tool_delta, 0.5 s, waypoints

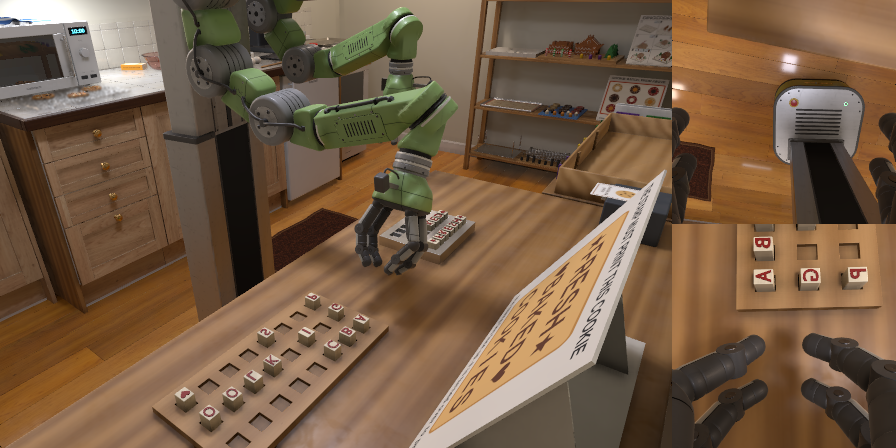R 71 411 660, -28 89 -37, -80 -1 60, 25, tips 18 -20 146, 18 21 147, -18 20 147, -18 -20 147. L 158 359 1226, 0 100 0, -46 0 -89, 126, tips 18 74 147, 18 -74 147, -18 -74 147, -18 74 147. Base. Camera 486, -1 46 89, 100 2 0

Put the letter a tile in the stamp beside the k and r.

R579483552501501500499i500500500m500500500r500500500 L500500500500500500500 B500500500
